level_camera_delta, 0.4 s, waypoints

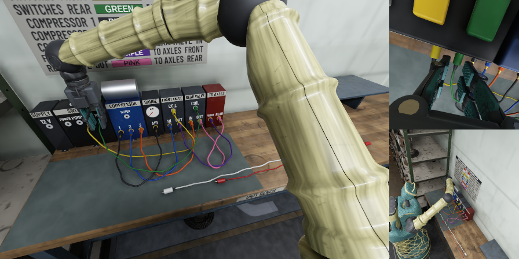R -359 355 490, -2 100 6, 96 0 26, 26. Head -4 39. Camera 500, 0 62 78, 100 0 0

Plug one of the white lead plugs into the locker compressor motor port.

R544489461500472500506
